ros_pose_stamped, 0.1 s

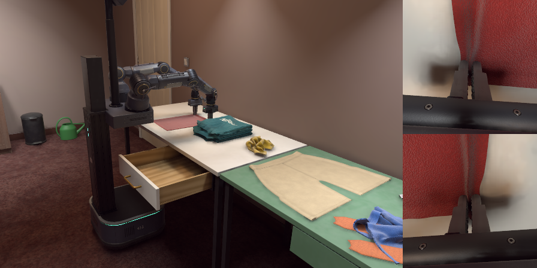R 651 -121 796, 0 1 -100, 100 -4 0, 5. L 664 110 796, 0 0 -100, -100 4 0, 4. Base. Camera -679 -1948 1491, 53 78 -33, 83 -56 2
right_pose: {position: {x: 0.6510, y: -0.1205, z: 0.7957}, orientation: {x: -0.720, y: -0.694, z: -0.003, w: 0.002}}
right_gripper: {position: 0.0045}
left_pose: {position: {x: 0.6642, y: 0.1096, z: 0.7957}, orientation: {x: -0.693, y: 0.721, z: -0.001, w: 0.002}}
left_gripper: {position: 0.0045}
base: {forward: 0.0000, left: 0.0000, turn_left: 0.000}

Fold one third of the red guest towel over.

right_pose: {position: {x: 0.6485, y: -0.1202, z: 0.8015}, orientation: {x: -0.720, y: -0.694, z: 0.002, w: 0.001}}
right_gripper: {position: 0.0024}
left_pose: {position: {x: 0.6617, y: 0.1097, z: 0.8006}, orientation: {x: -0.693, y: 0.721, z: 0.001, w: 0.000}}
left_gripper: {position: 0.0000}
